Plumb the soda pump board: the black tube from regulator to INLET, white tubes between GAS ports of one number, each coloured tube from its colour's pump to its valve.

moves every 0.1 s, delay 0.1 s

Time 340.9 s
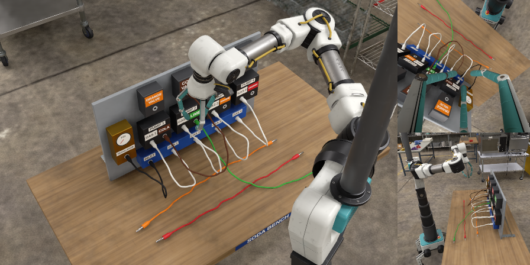C546 R494764516489598514423500436040t500474699i523513700m477513700e582704548

R490516492500499500500
R482530486500496499500
R476542483500490499500
R470554479499481499500
R466563477498473498500e471534496
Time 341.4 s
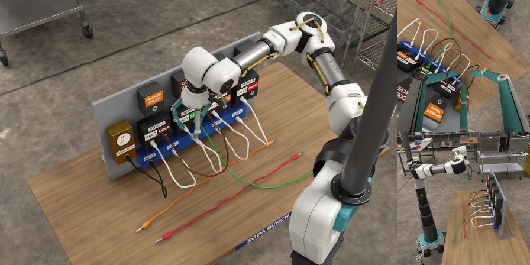C546 R489774513489599513427501432040t500474699i523513700m477513700e577708548

R464566476498466498500e469533493
R464565476498462497500
R465562478498460497500
R467559479498460497500
R468557480499460497500
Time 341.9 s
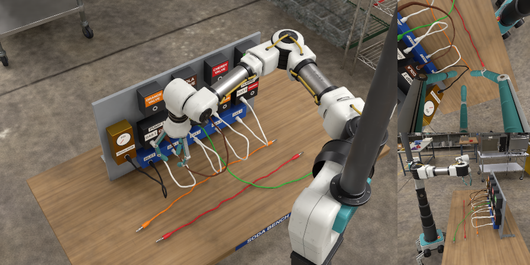C546 R475799504490599504466501406040t500474699i523513700m477513700e563720545

R469557480500460497500
R469556479500459497500e465529478
R469557479501459497500e464527475
R468559479501459497500e463528471
R468563478502460497500e460533465
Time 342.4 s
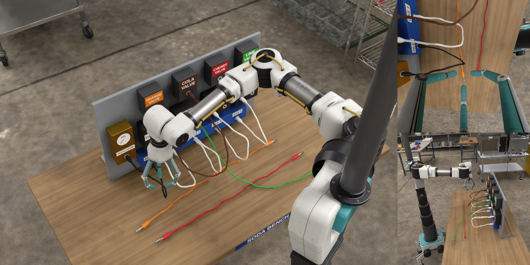C546 R462822497495600499520500402040t500474699i523513700m477513700e549732537

R469567479502462497500e461535461
R470569479502464497500
R475565483502471498500
R481557486502478499500
R488545491501487500500
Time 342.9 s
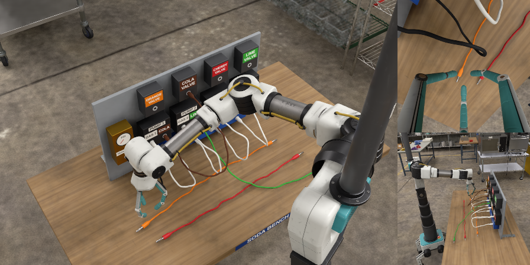C546 R450849490500600499563499422040t500474699i523513700m477513700e533745522

R494533494501493501500
R498520497
hold
hold
hold
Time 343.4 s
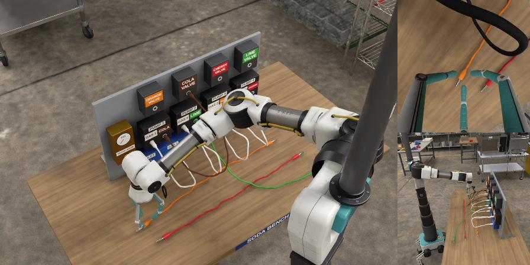C546 R448860488500600500569500428040t500474699i523513700m477513700e530753516

hold
R500505498t500502500i497498500m503498500
R501512496t500504500i495497500m505497500
R501517496t500504500m505497500
R501518497t500500501i499500500m501499500
R500516498t500506498i492495497m509495497
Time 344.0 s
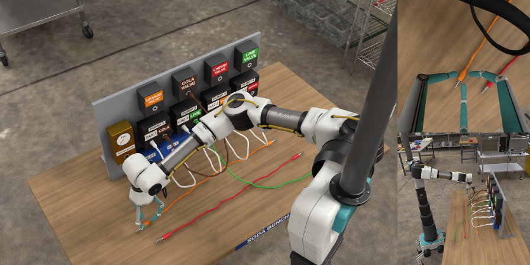C546 R448863488500600500569500428031t500477699i518511700m481511700e530755515

R500513499t500502500i499499500m501500500
R500508499t500506498i493496498m507496498
Rt500499501i503502501m496502501e498501497
Ri503502501
hold
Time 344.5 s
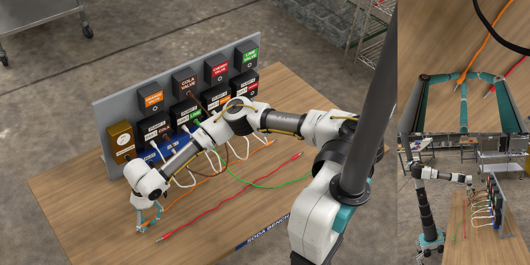C546 R448868488500600500569500428020t500482698i513507698m487508698e529758513

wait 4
R501500499
Ri502501500
hold
Ri502501501
hold
hold
Rt500505500i496498500m504498500
hold
Rt500505500i496498500
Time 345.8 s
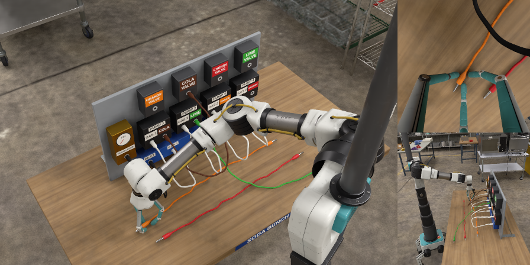C546 R448868488500600500569500428026t500481699i517510699m483509699e529758513

Rt500499500i496498500m499500500
Ri496498500m499500500
Ri496497500
Ri496497500
Ri496497500
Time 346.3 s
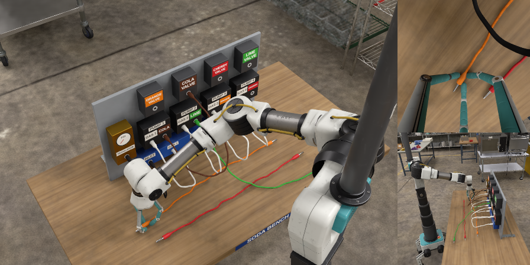C546 R448868488500600500569500428020t500482700i511507699m485509699e529758513

Rt500506498i494496498m507496498
Rt500516494i484490492m518489493
Rt500524490i474484486m527484487
Rt500525490i475482486m522485489
R501495498i480481488m515485492
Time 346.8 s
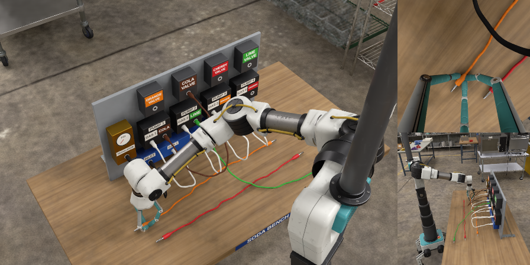C546 R448868488500600500569500428008t500485698i504506697m495506696e529758512

R501488497i481480488
R503477494t500523491i482479488
R506465490499501500500i483479489m515484492
R510455483498502500500
R514447475495504499500i484478488m514484492e507473520
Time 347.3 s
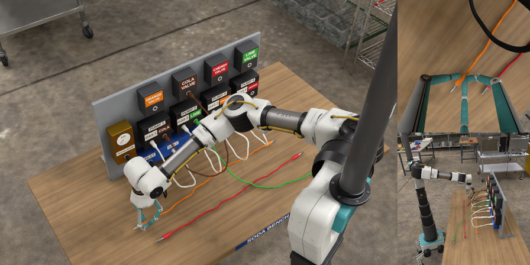C546 R449863486500600500569500428007t500485698i503506697m495506696e530755515

R514442469492505499500e508472520
R513437468490506499500i484478489m513485492e508472519
R509434469488508500500i485478490m513485493e510474519
R506432473487509500500e511475518
R504431476485509500500i486477490m513485493e513477518
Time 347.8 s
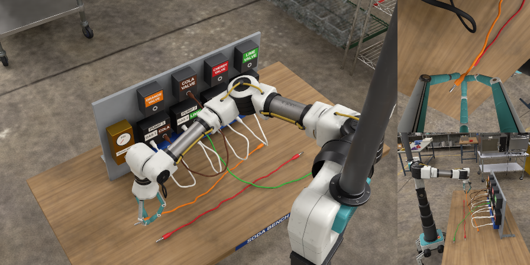C546 R453841475499600490564493424007t500484698i503504697m494505696e533745523

R501430477484509501500e515479518
R500430479483509502500e516481518
R499430480483509502500i487477489m511486493
R498429481482509503500
R498429481482509504500t500526490i488476489m510486494
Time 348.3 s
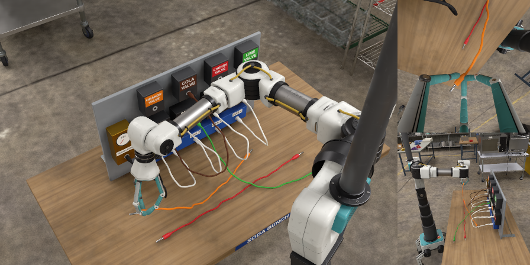C546 R453814465494595470554478419007t500483698i503504697m494504696e539736530

R498430481483509504500e516487514
R498430481484508505500e514486512
R498429481484507505500e515485512
R499430481485507506500m509486494
R500430481486506506500
